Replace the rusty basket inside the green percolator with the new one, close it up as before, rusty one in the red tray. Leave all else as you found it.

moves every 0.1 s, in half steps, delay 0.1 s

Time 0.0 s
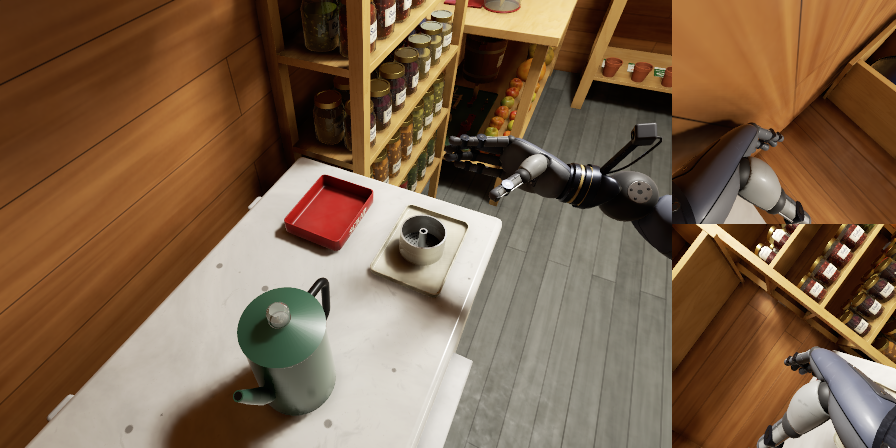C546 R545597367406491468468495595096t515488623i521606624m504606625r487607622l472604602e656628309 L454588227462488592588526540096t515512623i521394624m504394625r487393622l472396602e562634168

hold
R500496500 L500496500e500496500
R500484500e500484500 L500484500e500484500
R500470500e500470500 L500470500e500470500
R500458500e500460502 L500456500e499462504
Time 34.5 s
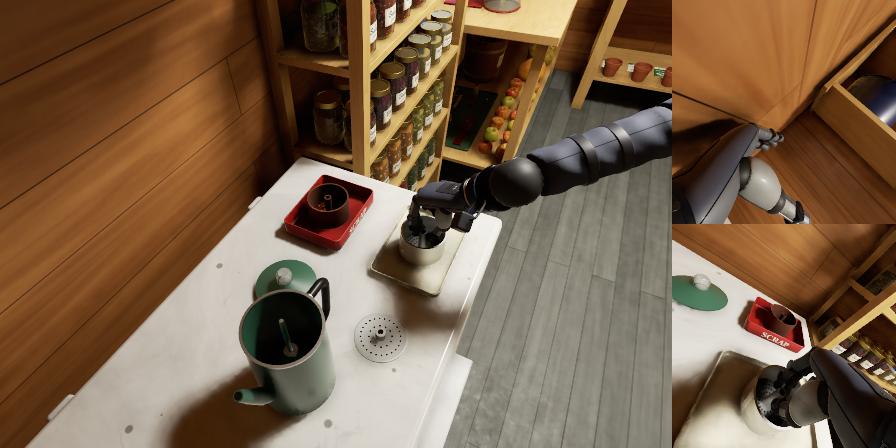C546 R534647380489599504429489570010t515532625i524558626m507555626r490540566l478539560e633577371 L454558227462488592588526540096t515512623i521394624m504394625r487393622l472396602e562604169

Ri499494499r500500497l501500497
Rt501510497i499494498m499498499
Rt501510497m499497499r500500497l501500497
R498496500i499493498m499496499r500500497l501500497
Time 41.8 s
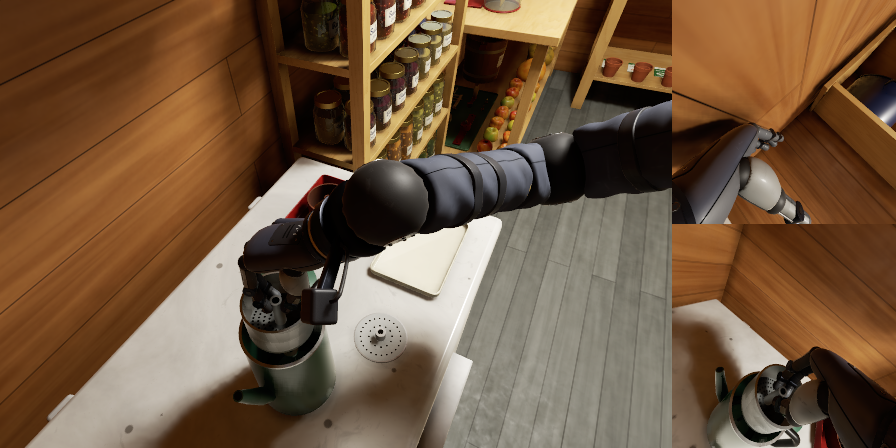C546 R476605317488599499407489535005t515536624i524556625m506555625r490543556l478542551e566588354 L454558227462488592588526540096t515512623i521394624m504394625r487393622l472396602e562604169

R500510500
hold
R500502500
hold
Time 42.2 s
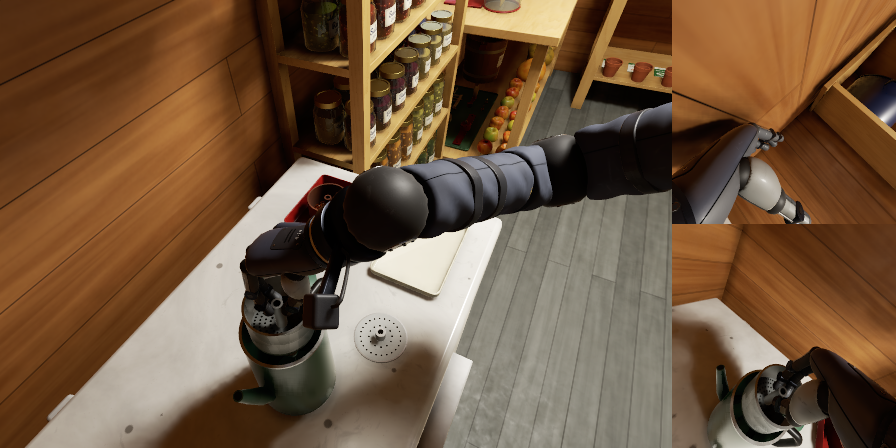C546 R476607318488599499407489535005t515536624i524556625m506555625r490543556l478542551e567589354 L454558227462488592588526540096t515512623i521394624m504394625r487393622l472396602e562604169

hold
R500518500e505500503
R500536500
R502550501
R502556500
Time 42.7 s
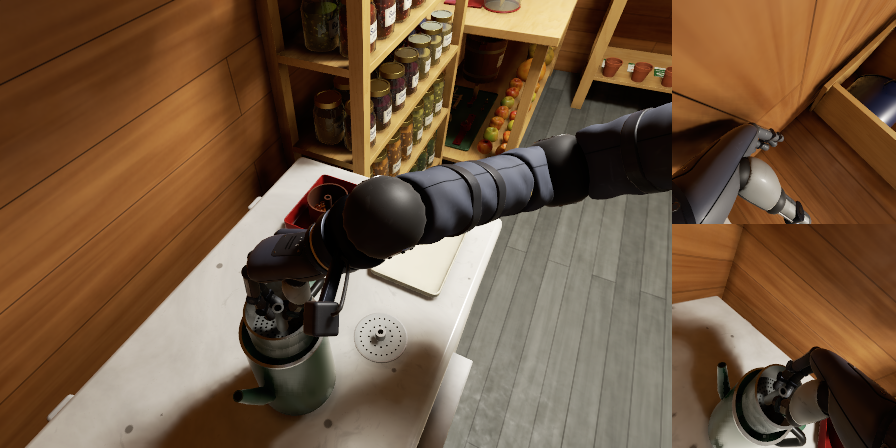C546 R476610318488599499407489535005t515536624i524556625m506555625r490543556l478542551e568589354 L454558227462488592588526540096t515512623i521394624m504394625r487393622l472396602e562603168

R502558500
R500554500
R500540500
R500526500
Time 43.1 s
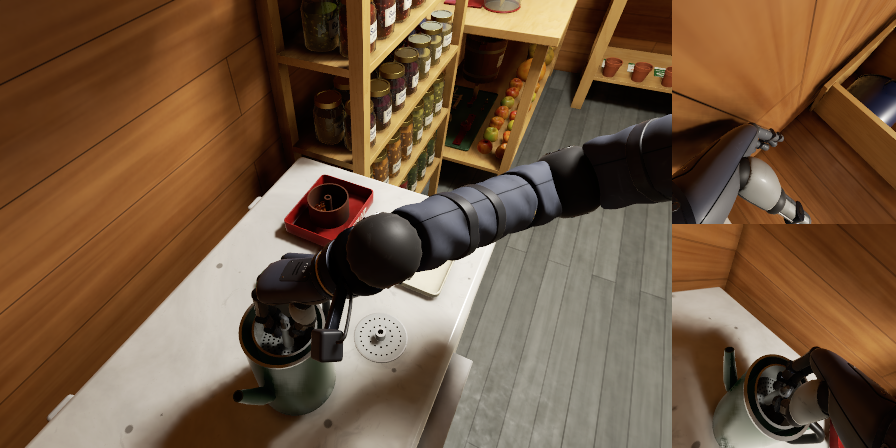C546 R476622318488599499407489535005t515536624i524556625m506555625r490543556l478542551e572593352 L454558227462488592588526540096t515512623i521394624m504394625r487393622l472396602e562603168

R502512500
R502504500
hold
R500502500
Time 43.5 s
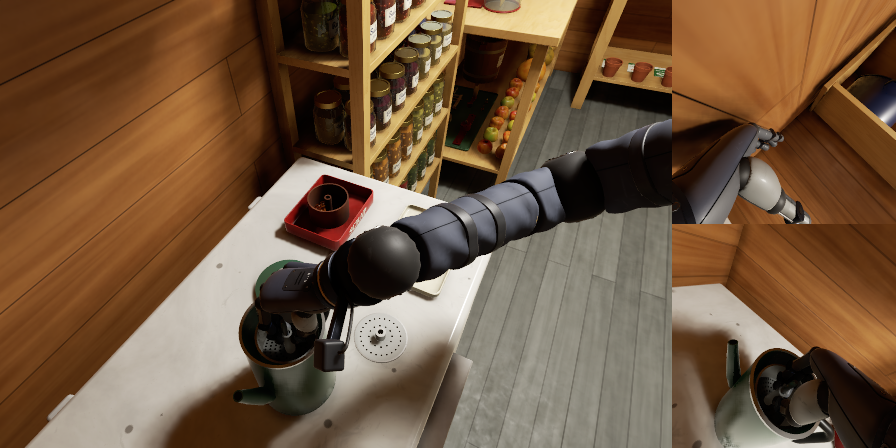C546 R476626318488599499407489535005t515536624i524556625m506555625r490543556l478542551e573594351 L454558227462488592588526540096t515512623i521394624m504394625r487393622l472396602e562603168

Rt502509498i498492498m500498499
R500500500t501503499i499497499m500499499
Rt500499500i500501500m500501500
Rt500498500i500502500m500502500
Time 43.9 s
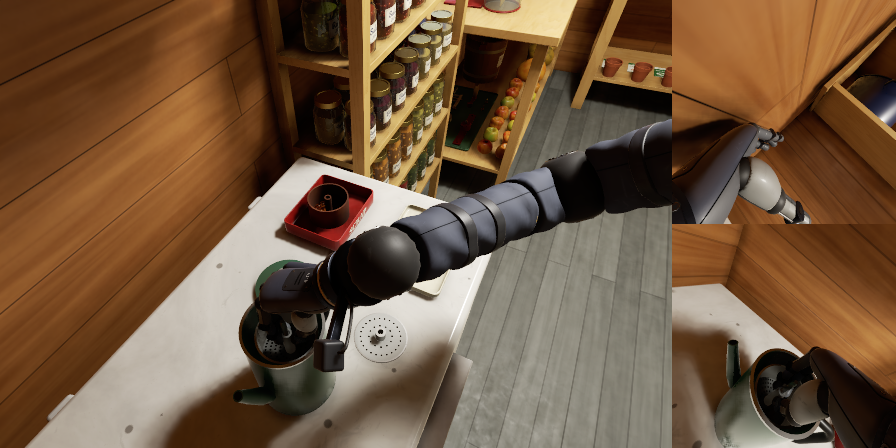C546 R476626317488599499407489535006t515535624i524556626m506555625r490543556l478542551e573594351 L454558227462488592588526540096t515512623i521394624m504394625r487393622l472396602e562603168

Rt500497500i500503500m500503500
Rt500496500i500504500m500504500
Rt500494500i500508499m500509500r500498503l501498502
Ri499507500r500497504l501497503
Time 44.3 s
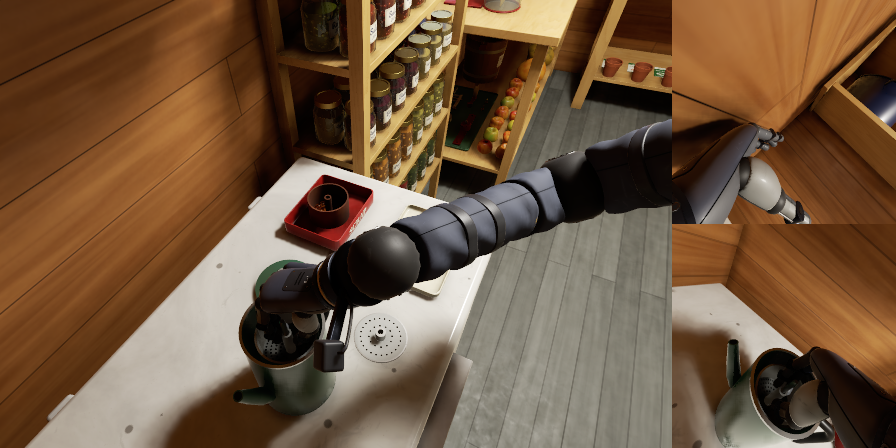C546 R476626317488599499407489535014t515531624i525560625m506559625r490543556l478542551e573594351 L454558227462488592588526540096t515512623i521394624m504394625r487393622l472396602e562603168

R500498500r500498507l501498506
R500496500l500499505
R500480500m501501501r500500504
R500460500l500500502
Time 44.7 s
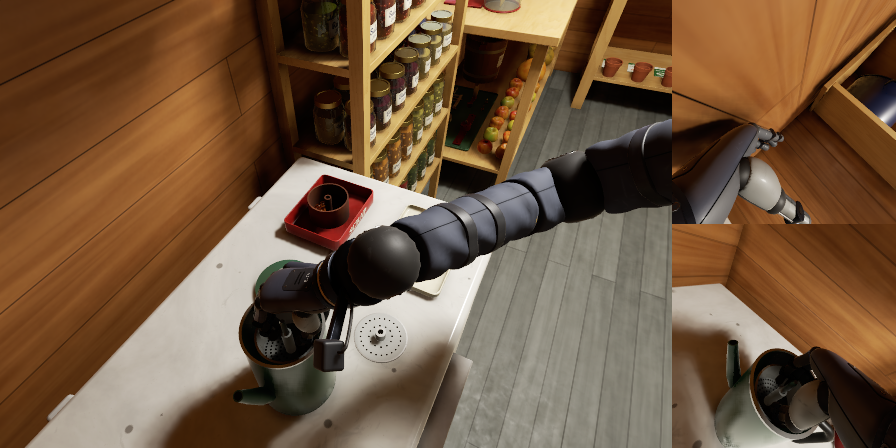C546 R476625317488599499407489535024t515527624i524566625m506566625r490540563l479539557e573594351 L454558227462488592588526540096t515512623i521394624m504394625r487393622l472396602e562603168

R500436500r500500502l500500502e479478513
R502420501e473472517
R514428507498502500500
R530448513496504501500r500500501
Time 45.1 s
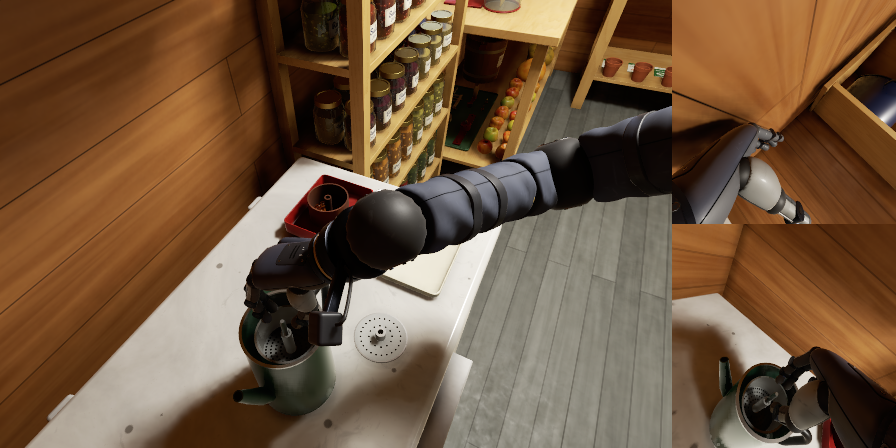C546 R476611318488599499407489535024t515527624i524566625m507567626r490540565l478539559e570590354 L454558227462488592588526540096t515512623i521394624m504394625r487393622l472396602e562604168

R558470527494508501500
R582484540492512502500
R595494545490514502500
R595500543490516502500
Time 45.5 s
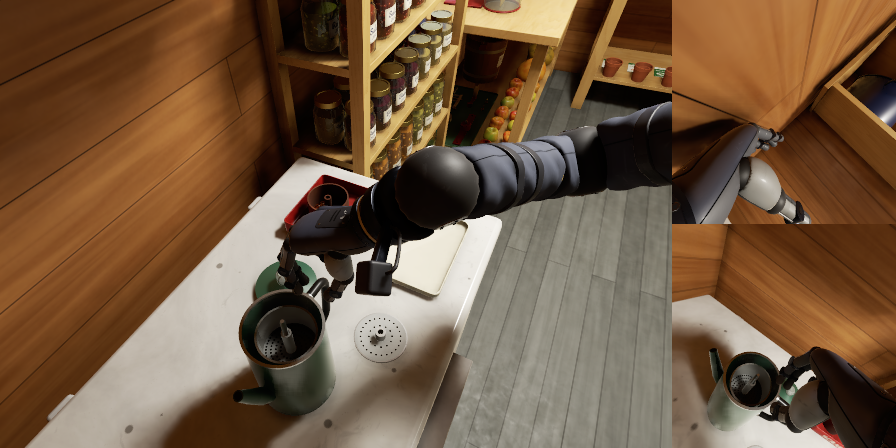C546 R490605324486599495410489541024t515527624i524566625m507567626r490540566l478539559e578590359 L454558227462488592588526540096t515512623i521394624m504394625r487393622l472396602e562604168

R581512536492516502500e589498530
R562526528492514502500
R544556522491514504500
R535584516489516505500
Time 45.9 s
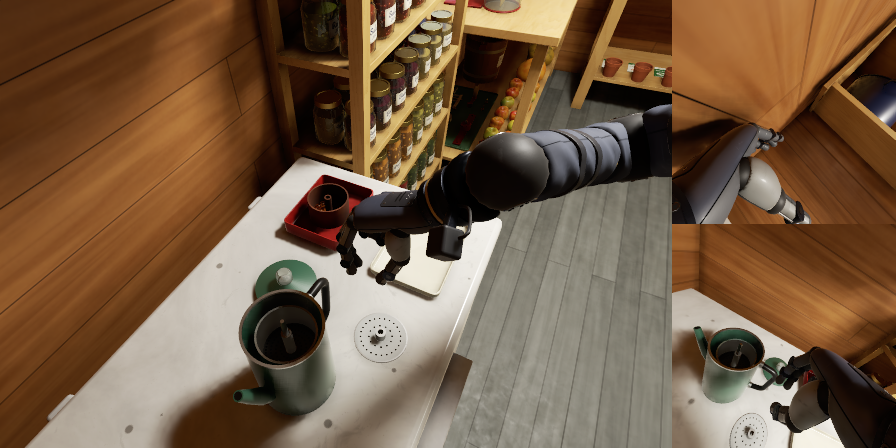C546 R506609331483598490415490552024t515527624i524566625m507567626r490540566l478539559e597590366 L454558227462488592588526540096t515512623i521394624m504394625r487393622l472396602e562603168

R526600512489518505500
R516604508490518502500e552522475
R509606504490516502500e537522473
R504600501493512504500e528522471
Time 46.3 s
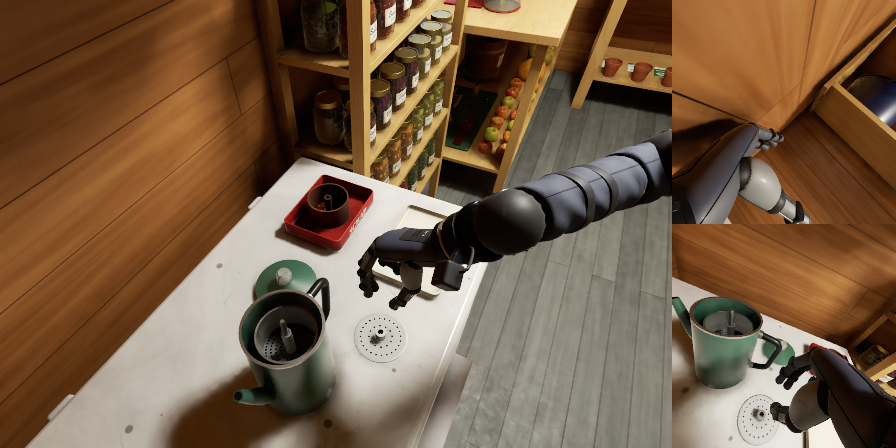C546 R510630333478596485423493563024t515527624i524566625m507567626r490540566l478539559e611594362 L455558227462488592588526540096t515512623i521394624m504394625r487393622l472396602e562603168

R504580499495508503500
R502554500
R502526501498504500500
R500508500500502500500
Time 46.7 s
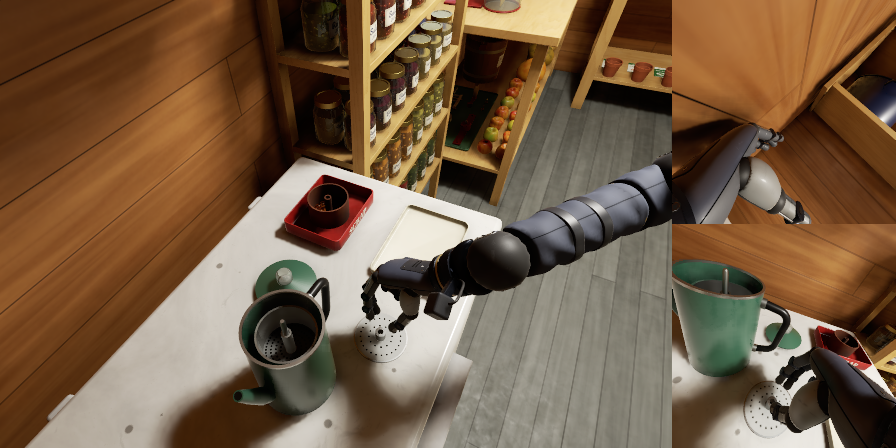C546 R511645333476595482426494567024t515527624i524566625m507567626r490540566l478539559e616598357 L454558227462488592588526540096t515512623i521394624m504394625r487393622l472396602e562604169

hold
R500500500
R500502500
R498514500
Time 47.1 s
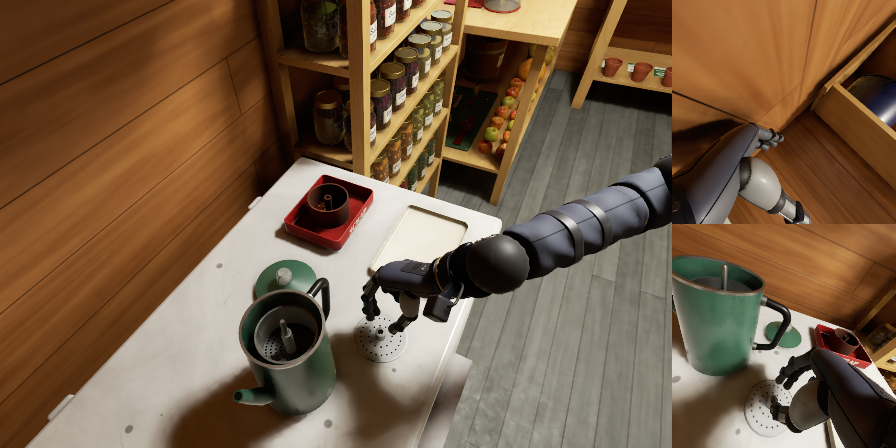C546 R511646333476596483426494567024t515527624i524566625m507567626r490540566l478539559e616598356 L454558227462488592588526540096t515512623i521394624m504394625r487393622l472396602e562604169

R496528501
R498534500
R499532502
R500526500
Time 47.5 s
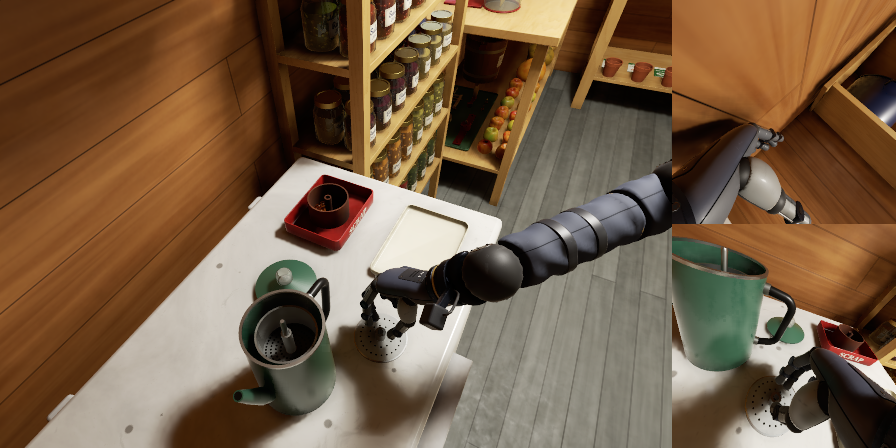C546 R510651333476596483426494567024t515527624i524566625m507567626r490540566l478539559e616600354 L454558227462488592588526540096t515512623i521394624m504394625r487393622l472396602e562604169

R502518500
R502510500
hold
hold
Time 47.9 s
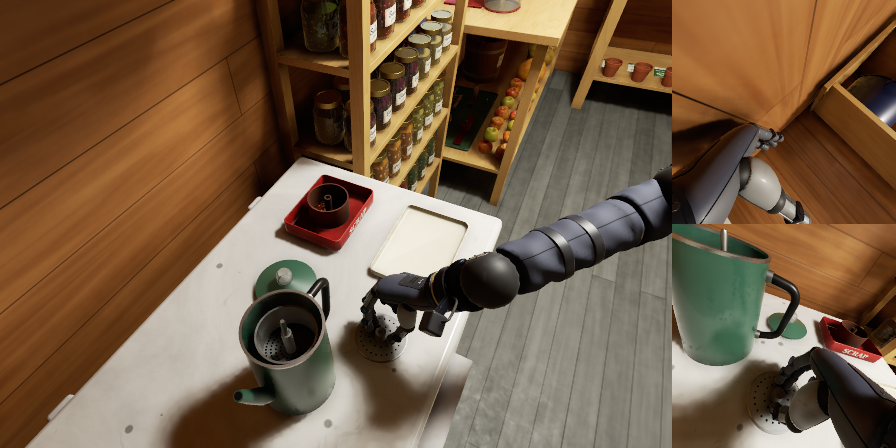C546 R510655333476595483426494567024t515527624i524566625m507567626r490540566l478539559e616600353 L454558227462488592588526540096t515512623i521394624m504394625r487393622l472396602e562604169

hold
R500502500t500505500i500495500m500494500
hold
Ri500495500m500494500
Rt500504500i500494500m500494500
Rt500504500
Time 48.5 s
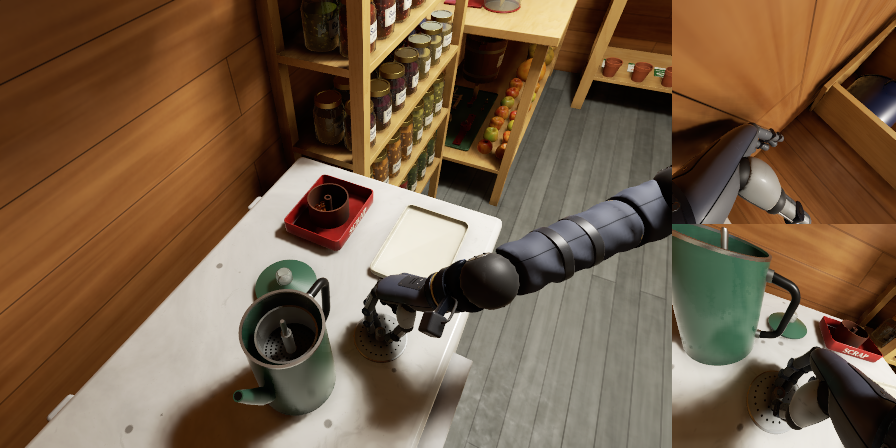C546 R510655333476596483426494567015t515531624i524562626m507561626r490540566l478539559e616601353 L454558227462488592588526540096t515512623i521394624m504394625r487393622l472396602e562604169

Rt500500499i500499499m500499499
Rt501506498i499498499m499498498r500500499l501500499
Rt501511496i499496498m499496497r500500497l501500497
Rt501513496i499494498m499495498
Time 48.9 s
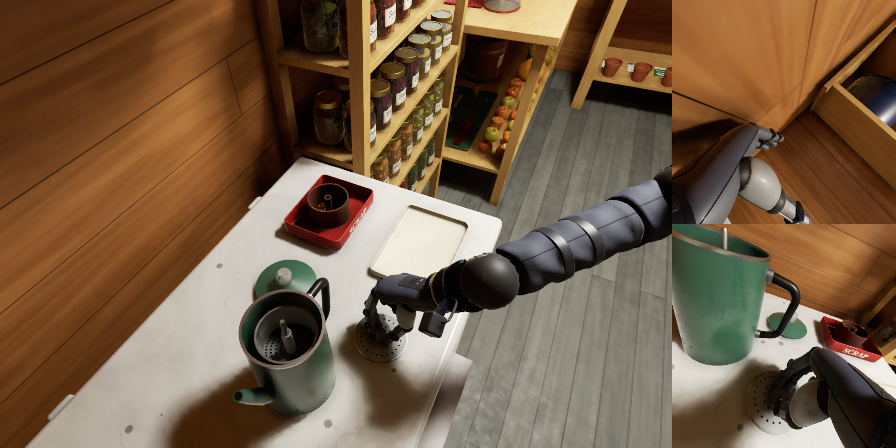C546 R510655333476596483426494567012t515532624i524560625m507558625r490540566l479539559e616601353 L454558227462488592588526540096t515512623i521394624m504394625r487393622l472396602e562604169

Rt501511497r500500497
Rm500495498r500500497l501500497
Ri499494498
R500498500r500500497
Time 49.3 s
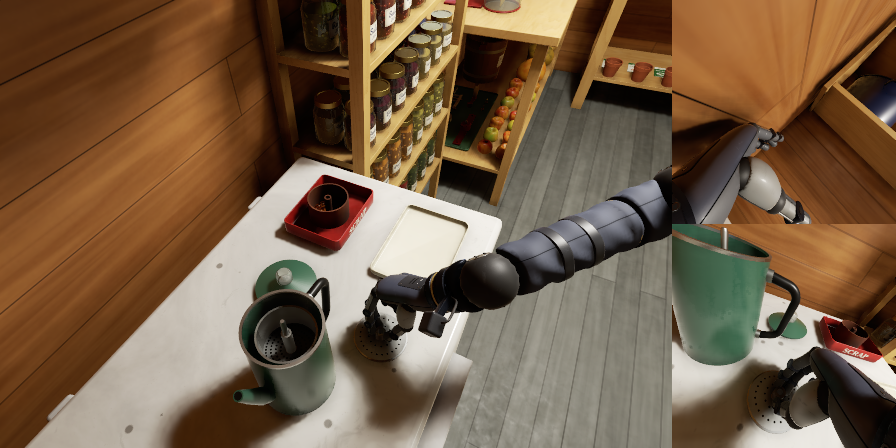C546 R510655333476596483426494567010t515534624i524560625m506558625r490540562l479539556e616601353 L454558227462488592588526540096t515512623i521394624m504394625r487393622l472396602e562604169

R500484500r500500497l500500498
R500464500e497490515
R498438500r499501497l500501498e493484524
R498416500500498500500e491480529
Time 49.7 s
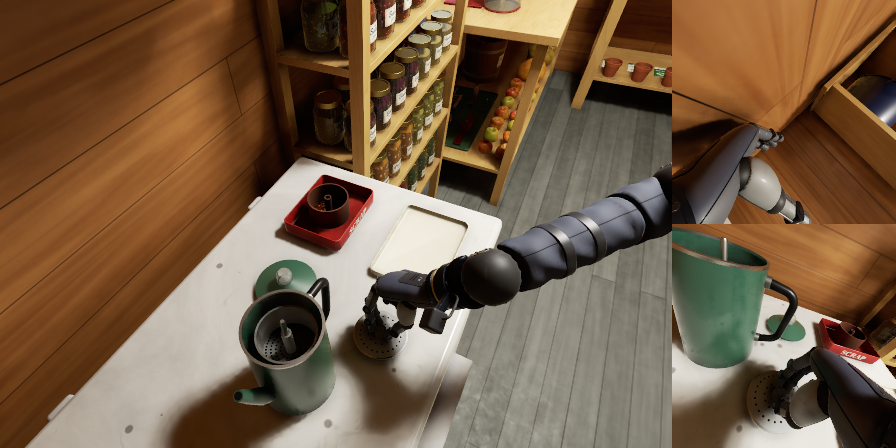C546 R510651333476596483426494567010t515534624i524560625m506558625r491540559l479539553e616600354 L454558227462488592588526540096t515512623i521394624m504394625r487393622l472396602e562604169

R496400499500496500500
R493398498500496500500r500501499l500501499
R491398496500494500500
R486398495500494500500e461482526
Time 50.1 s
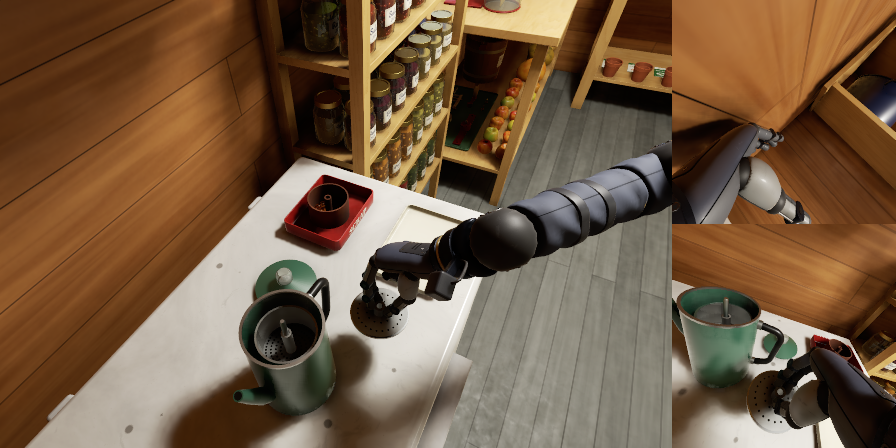C546 R509632333476595482425493566010t515534624i524560625m506558625r490541557l479540552e613596360 L454558227462488592588526540096t515512623i521394624m504394625r487393622l472396602e562604169

R479400491500494500500i498493498r500501499l500501500e445484521
R470410487e432490510
R458436481500496500500
R447466476500496500500
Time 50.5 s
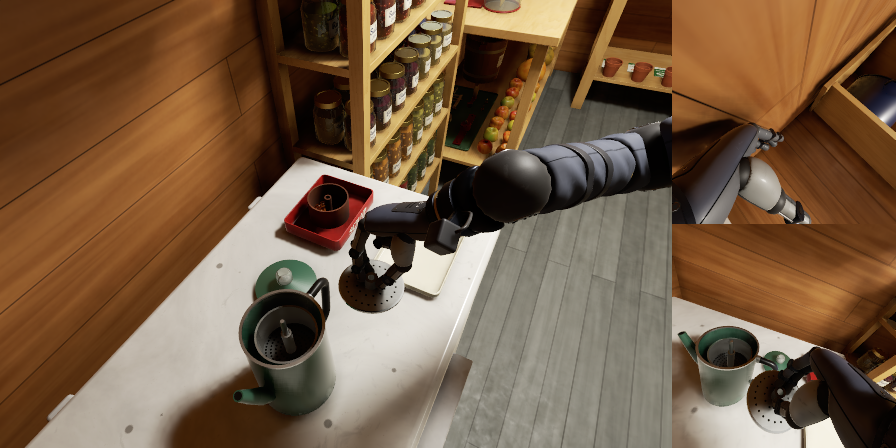C546 R505611331476595482423493563010t515534624i523559625m506558625r490542556l478541551e602593364 L454558227462488592588526540096t515512623i521394624m504394625r487393622l472396602e562604169

R431488469500496498500t501509498i499494498m500496499r500501500
R415496463500496500500t501507498i499495498m500497499
R408502460500496500500
R413504461500496500500t501508497
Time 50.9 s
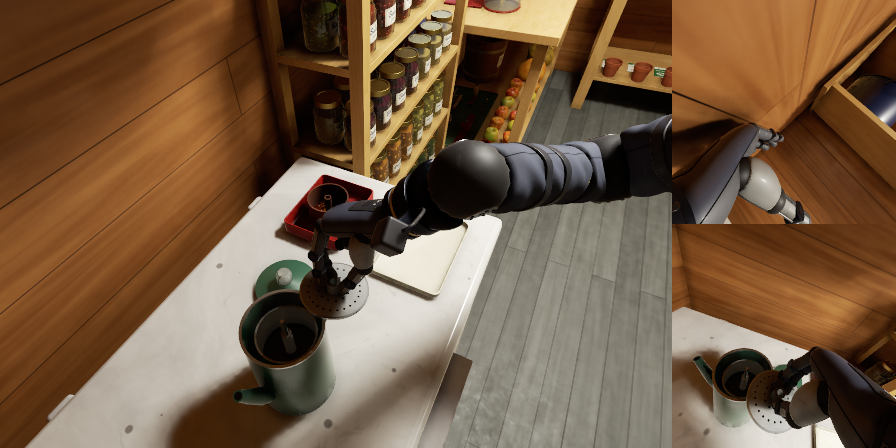C546 R491606325478596481421494561010t514534624i523559625m506558625r490543556l478542551e585594358 L455558227462488592588526540096t515512623i521394624m504394625r487393622l472396602e562604169

R433508469t502510497i499494498m500496498
R458510479t502511497
R482508492
Ri499493498m500495498
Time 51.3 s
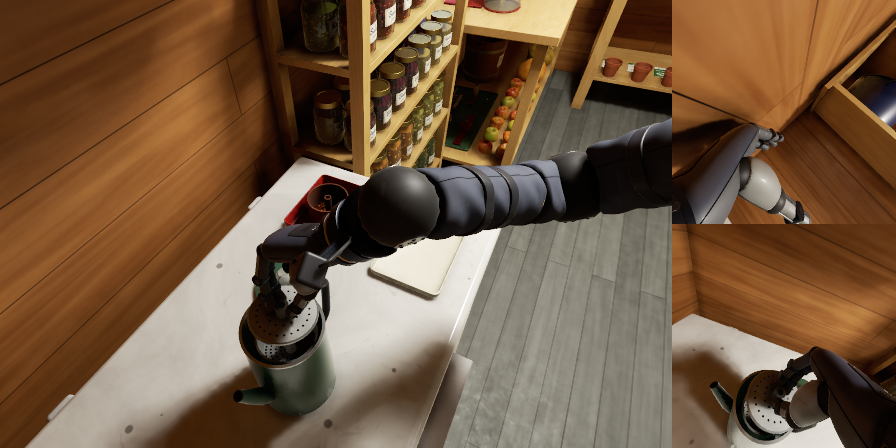C546 R476608318479596480420494559010t515534624i523560625m506558625r490543556l478542551e572594351 L454558227462488592588526540096t515512623i521394624m504394625r487393622l472396602e562604169

R500500502499500502500
R502500500
hold
R502500500502500500500
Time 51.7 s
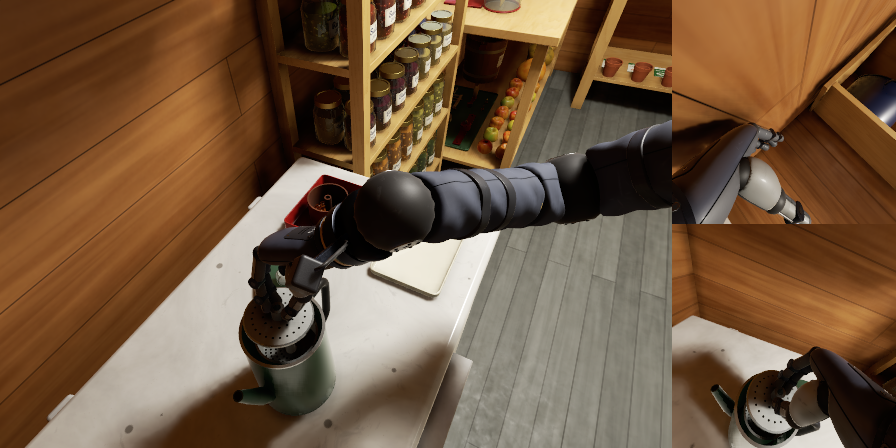C546 R476608318478595480420494559010t515534624i524559625m506558625r490543556l478542551e572594351 L454558227462488592588526540096t515512623i521394624m504394625r487393622l472396602e562604169

R502504500508500498500
R501506498511500495500e488492503
R501508496511500495500
R499508496507500496500
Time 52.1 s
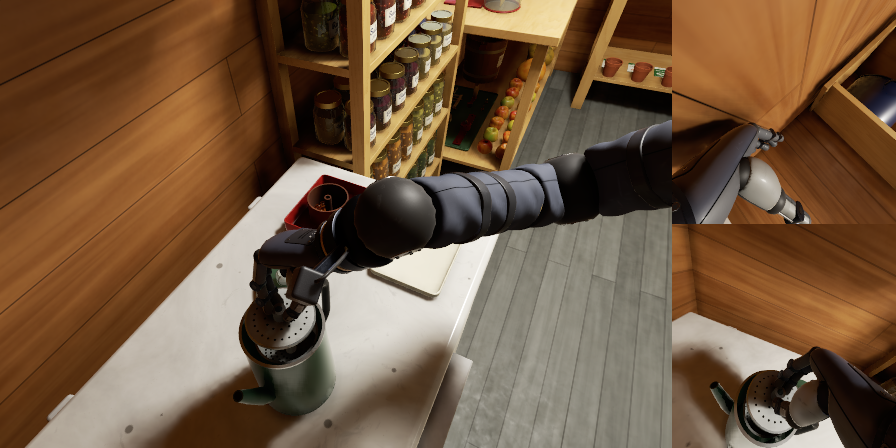C546 R476609318479597484420492559010t515534624i524559625m506558625r490543556l478542551e571594351 L454558227462488592588526540096t515512623i521394624m504394625r487393622l472396602e562604169

R500510498
R500510500502500500500
R502512501
R502510501
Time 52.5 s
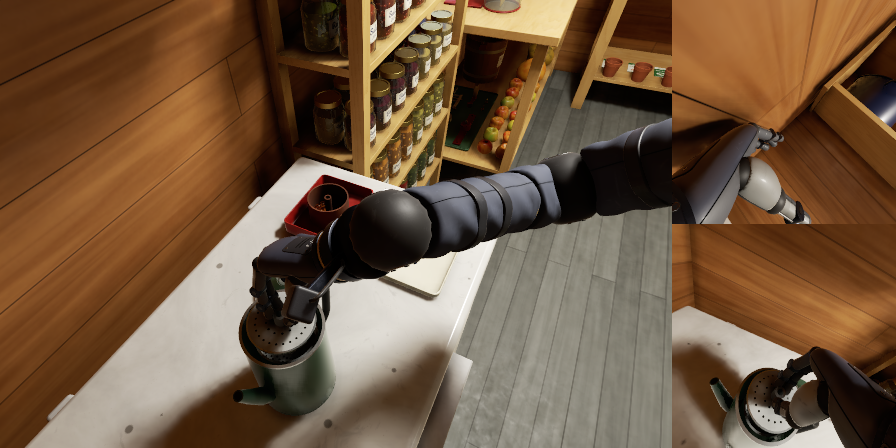C546 R476611318481597488420491559010t515534624i524559625m506558625r490543556l478542551e570594350 L454558227462488592588526540096t515512623i521394624m504394625r487393622l472396602e562604169

R500506500
R500502500
hold
hold
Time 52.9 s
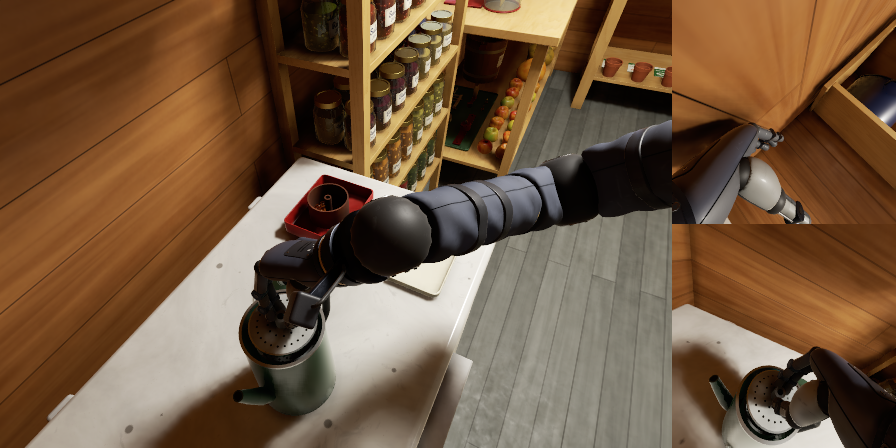C546 R476613318481597488420491559010t515534624i524559625m506558625r490543556l478542551e571594350 L454558227462488592588526540096t515512623i521394624m504394625r487393622l472396602e562604169

R500516500
R500532500
R500534500
R500524500
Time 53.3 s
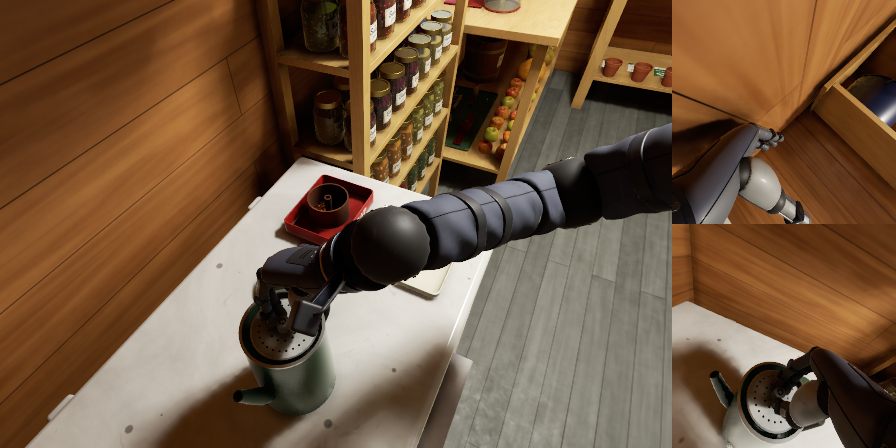C546 R476617318481597488420491559010t515534624i524559625m506558625r490543556l478542551e572595349 L454558227462488592588526540096t515512623i521394624m504394625r487393622l472396602e562604169

R500512500
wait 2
Rt501508498i499495498m500496498
R500498500t500503499i500498499m500499499
Rt500499500i500501500m500501500
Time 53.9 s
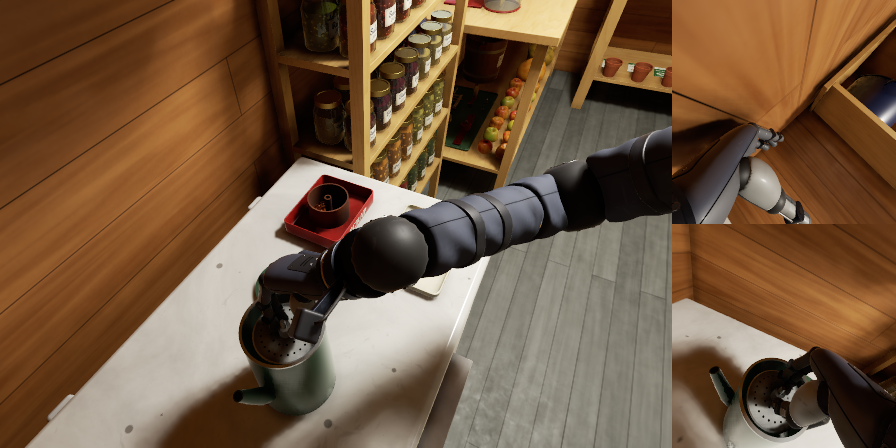C546 R476619318481597488420491559010t515534624i524559625m507558625r490543556l478542551e573596349 L454558227462488592588526540096t515512623i521394624m504394625r487393622l472396602e562604169

Rt500498500i500502500m500502500
Rt500497500i500503500m500504500
Rt500496500i500504500m500505500
Rt500496500i500505500m500507500r500499502l500499501
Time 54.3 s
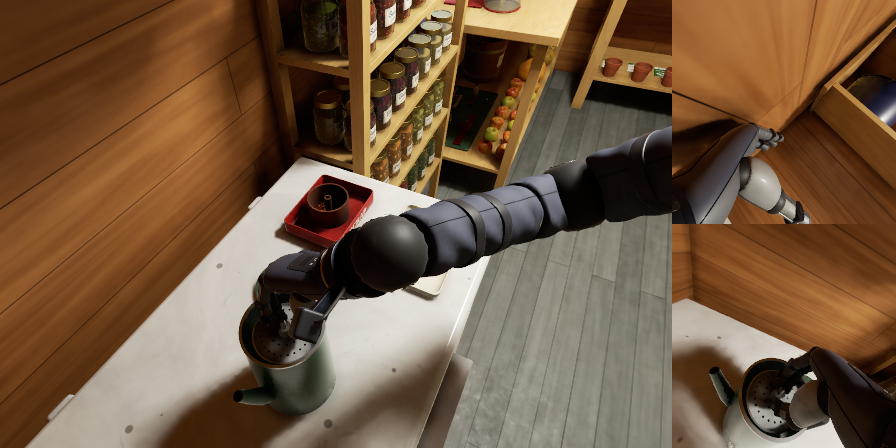C546 R476619318481597488420491559015t514531624i524562625m507560625r490543556l478542551e573596349 L454558227462488592588526540096t515512623i521394624m504394625r487393622l472396602e562604169

Rm500505500r500498506l501498505
R502496500t501497500i500503500m500504500r500499504l500499504
R502480500t501492500i500508500m500509500r500499503l500499503
R500460502r500498503l500500502
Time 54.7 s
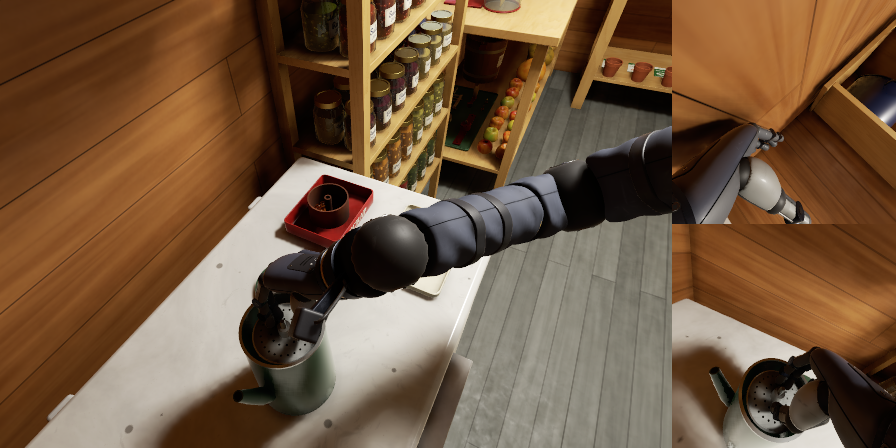C546 R476619318481597488420491559024t514527624i524567625m507567625r490541561l479540555e573596349 L454558227462488592588526540096t515512623i521394624m504394625r487393622l472396602e562604169

R498446507498500500500r500498504
R496442517498502500500t500497500l500500502
R493456547495506503500l500500502e498478527
R487472581491510506500r500501501
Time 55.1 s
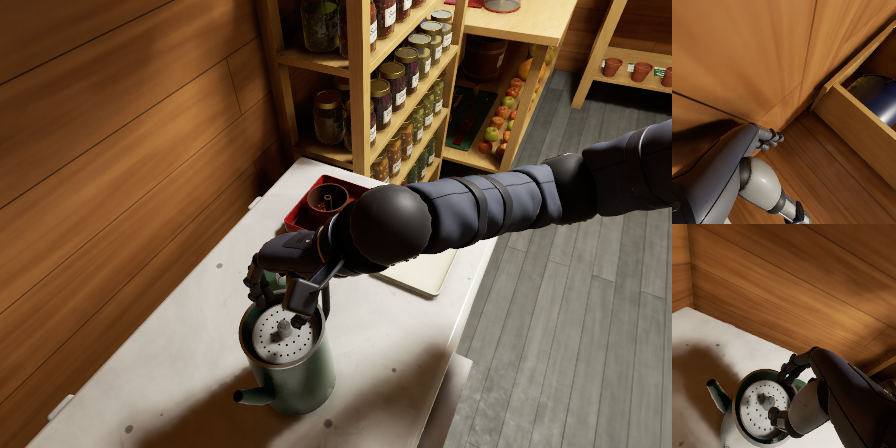C546 R476609319480597487420492559039t515520624i524574625m507575625r490539564l478540557e570593350 L454558227462488592588526540096t515512623i521394624m504394625r487393622l472396602e562604169

R484490603487512507500r500501501l501499502
R481498609486514510500
R481500609486516510500
R483504601486516510500
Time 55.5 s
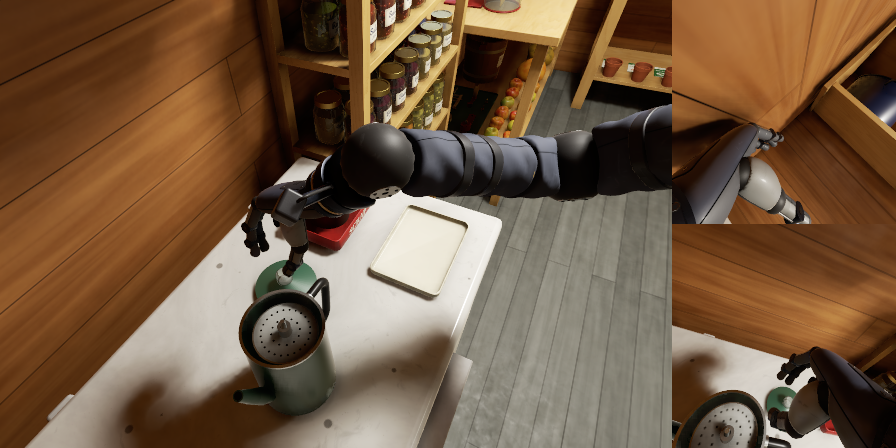C546 R472605339474595481426493566040t515519624i524574625m507575625r490540566l479539559e575590358 L454558227462488592588526540096t515512623i521394624m504394625r487393622l472396602e562603168

R487524583488516509500
R491548564488514509500
R494576545488514509500e527520492
R497598530486516510500e526528481
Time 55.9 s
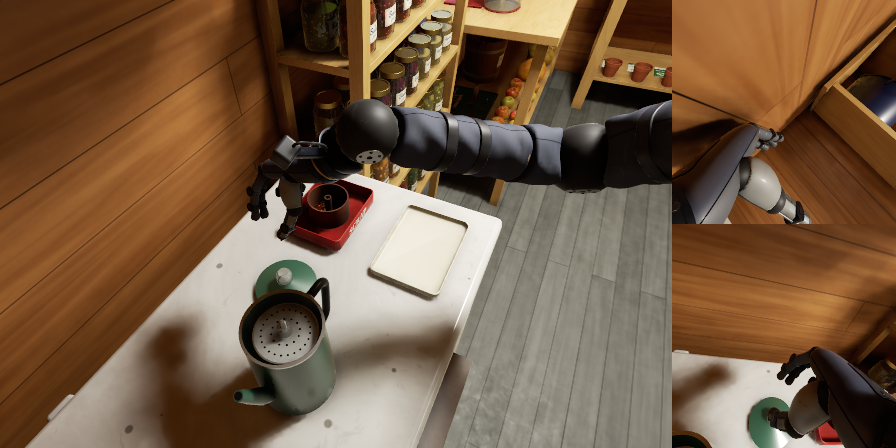C546 R469610356466591475434496575040t515519624i524574625m507575625r490540566l479539560e579590360 L454558227462488592588526540096t515512623i521394624m504394625r487393622l472396602e562603168

R500610516488516509500e524534470
R500606510490514509500
R501586504493510506500
R500560500495506503500
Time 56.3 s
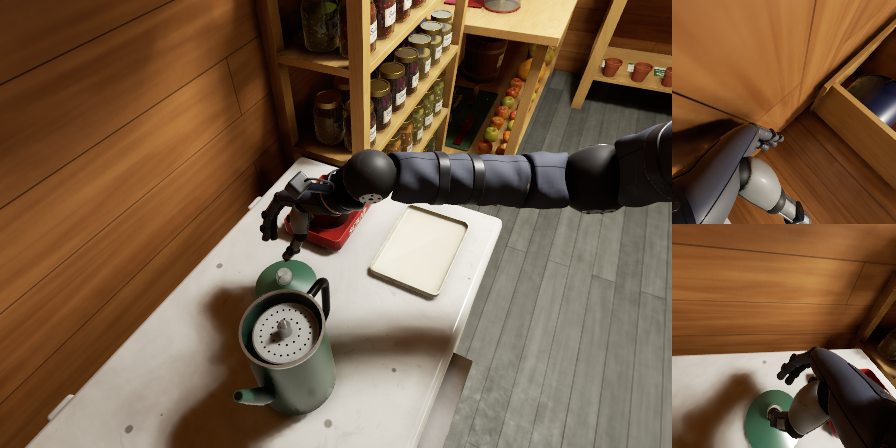C546 R468632361457586471442499582040t515519624i524574625m507575625r490540566l479539560e584596355 L454558227462488592588526540096t515512623i521394624m504394625r487393622l472396602e562604169

R500530500
hold
hold
hold
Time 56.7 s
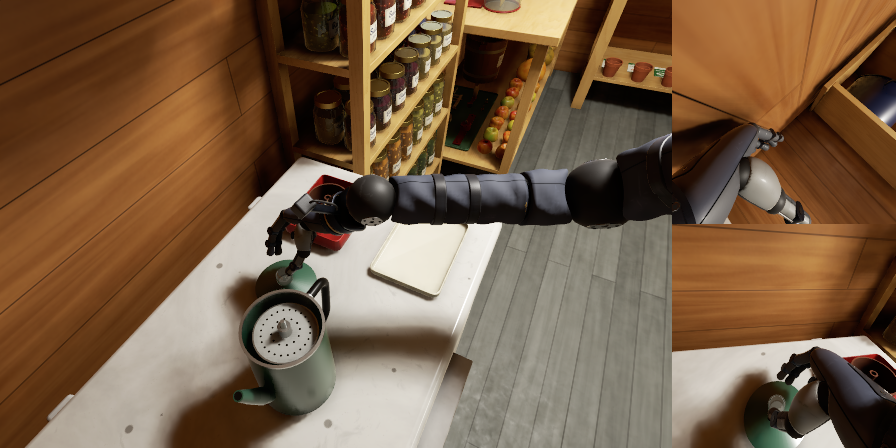C546 R468640361455584470444500583040t515519624i524574625m507575625r490540566l479539560e584599352 L454558227462488592588526540096t515512623i521394624m504394625r487393622l472396602e562604169

R500514498
R499530496
R499536496
R500530498
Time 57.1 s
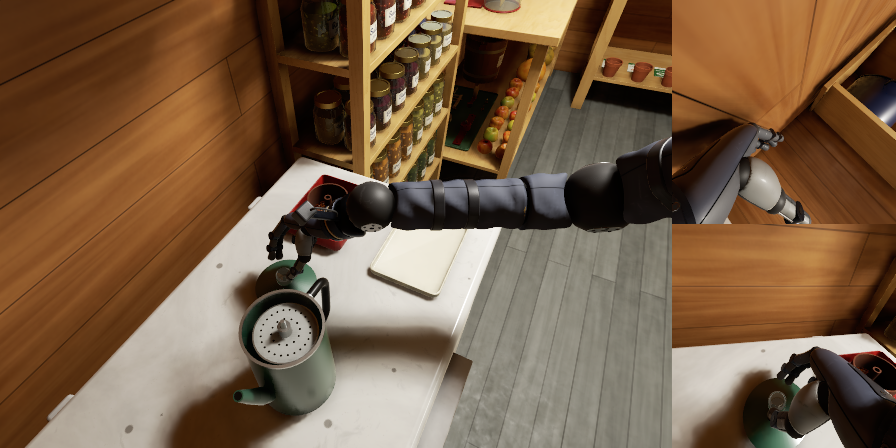C546 R468644361455584470444500583040t515519624i524574625m507575625r490540566l479539560e584599351 L454558227462488592588526540096t515512623i521394624m504394625r487393622l472396602e562604169

R500524500
R500518502
R500510500
hold
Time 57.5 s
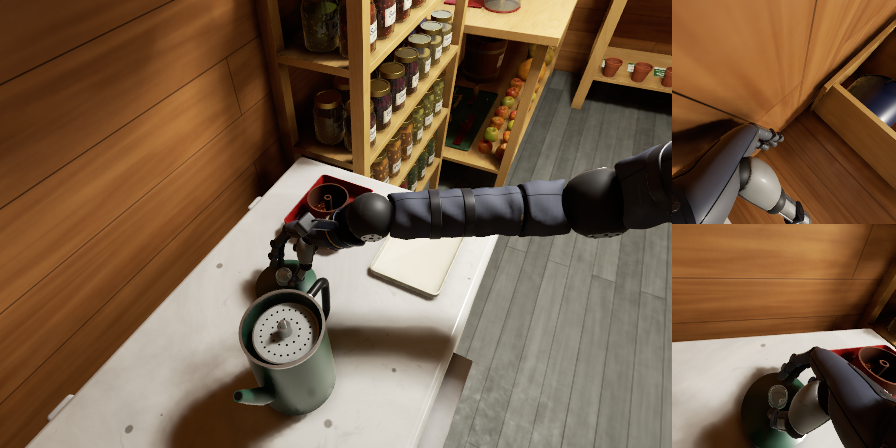C546 R468649361455584470444500583040t515519624i524574625m507575625r490540566l479539560e584600349 L454558227462488592588526540096t515512623i521394624m504394625r487393622l472396602e562604169

R500500500
hold
Rt500503500i500496500m500496500
Rt500504500i500495500m500495500
R500502500m500495500
Rt500503500i500495500m500495500
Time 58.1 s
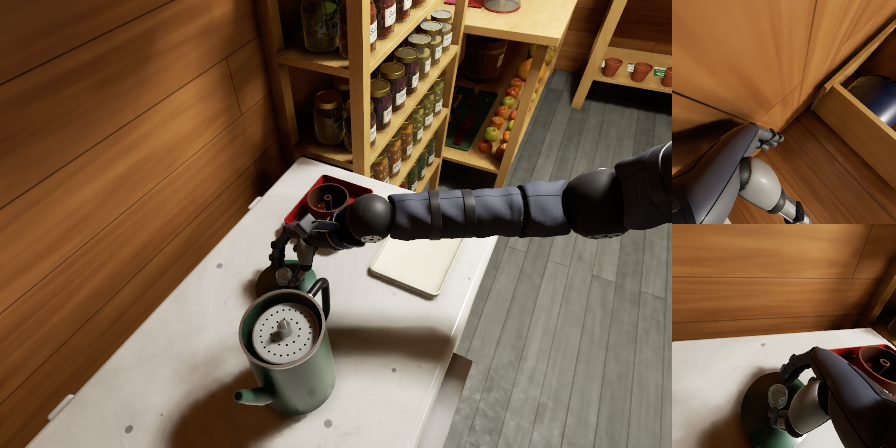C546 R468649361455584470444500583035t515521624i524571625m507572625r490540566l479539560e583600349 L454558227462488592588526540096t515512623i521394624m504394625r487393622l472396602e562604169

Rt500503500i500495500m500495500
Rt500503500i500495500m500495500
Rt500503500i500495500m500495500
Rt500499500i499500500m500495500
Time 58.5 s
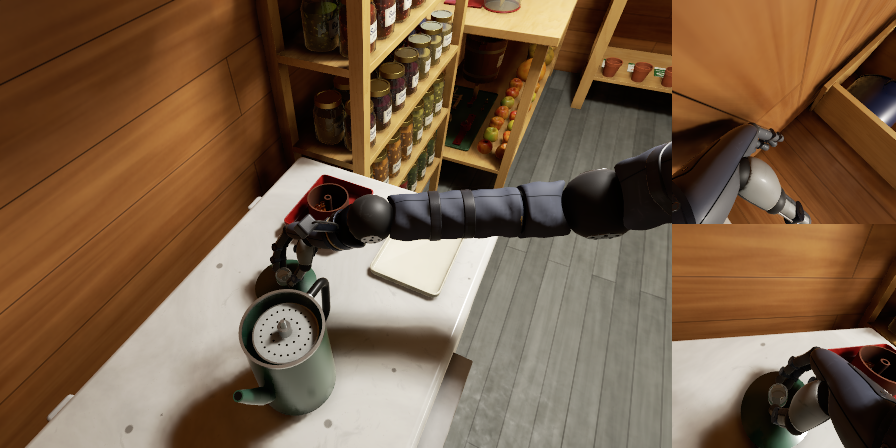C546 R468649361455584470444500583027t515524624i524566626m507566625r490540566l479539560e583600349 L454558227462488592588526540096t515512623i521394624m504394625r487393622l472396602e562604169

Rm500497500
Rt500508499i499496499m500497499l500500499
Rt501516497i499492498m499496498r500500497l500500497
Rt501511498i500494499m499498498l501500497
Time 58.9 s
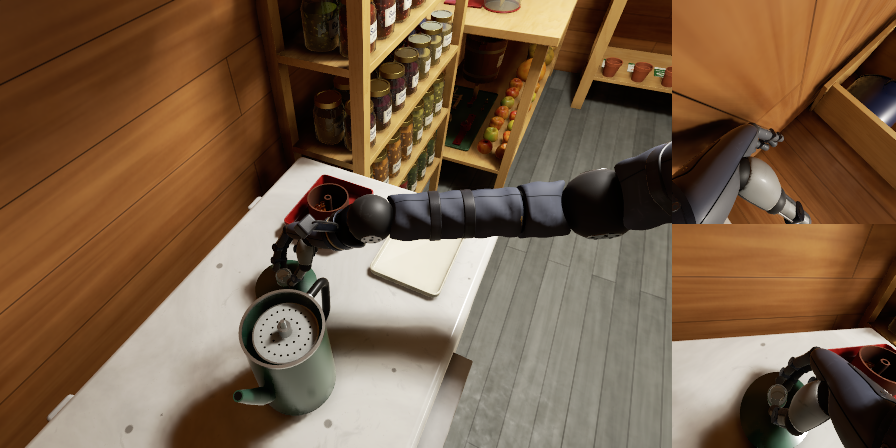C546 R468649361455584470444500583025t515524624i523565625m507563626r490540566l479539559e583600349 L454558227462488592588526540096t515512623i521394624m504394625r487393622l472396602e562604169

Rt501511498m500496498
R500496500t501513497i499492498m500495498r500500497l501501497
R500484500
R500464500t501514496i498490497m500493498r500500497
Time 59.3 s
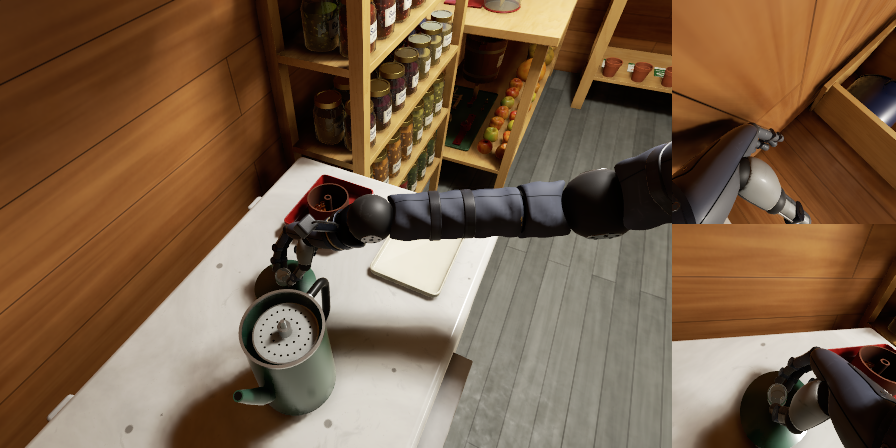C546 R468649361455584470444500583023t515526624i524565626m506563625r491540562l479539555e583600349 L454558227462488592588526540096t515512623i521394624m504394625r487393622l472396602e562604169

R500436500500496502500r499500497l500500498e507484527
R500410500500492502500t502515496i499490497l500500498
R501396498500490500500t502518496i499489497m499493497r500501497l500500498
R501392494500490498500t503520495i498488497m499492497r500501498l500501498
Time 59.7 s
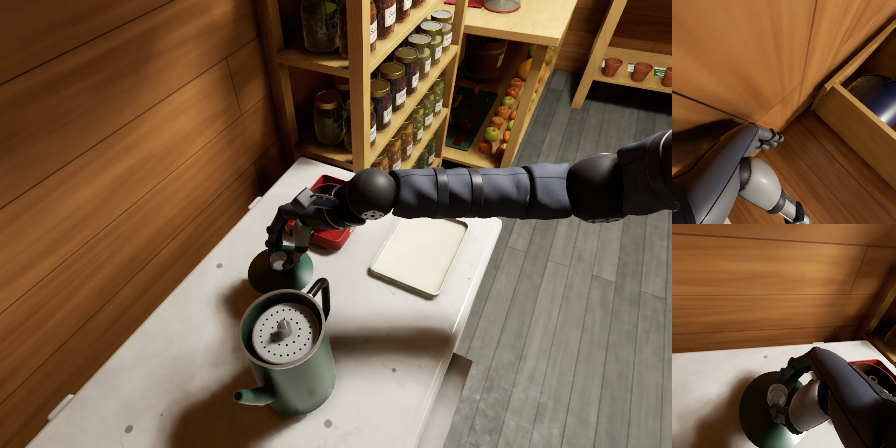C546 R468634361456584469442500581023t515526624i524564626m507562625r490540559l479540553e585597353 L454558227462488592588526540096t515512623i521394624m504394625r487393622l472396602e562603168

R502392489500488500500t503521494i498488496m499491496
R500394484500486500500r500501499
R504404474500486500500i498487496l500501499e489470531
R508416463498488500500
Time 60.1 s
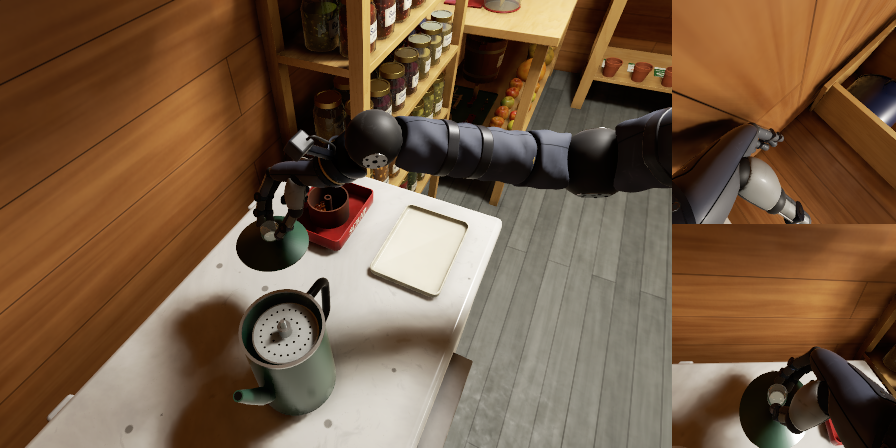C546 R468611358459584465435500576022t514526624i524564626m506562625r490541557l479541551e583592360 L454558227462488592588526540096t515512623i521394624m504394625r487393622l472396602e562603168

R510448448498490500500r499501499
R511476434500490500500
R514494414500490498500
R517498408500490500500
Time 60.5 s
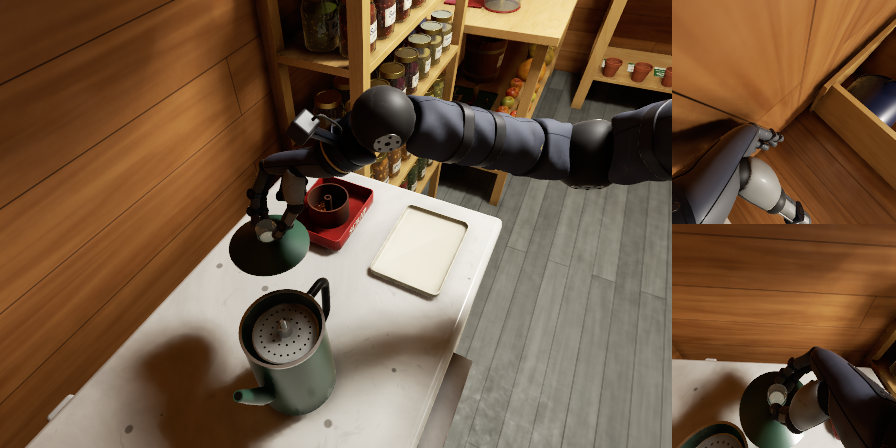C546 R471602346462584462429500571022t515526624i524564626m506562625r490542556l478542551e582590362 L454558227462488592588526540096t515512623i521394624m504394625r487393622l472396602e562604169

R514500423
R510500446500496500500
R506500472
hold
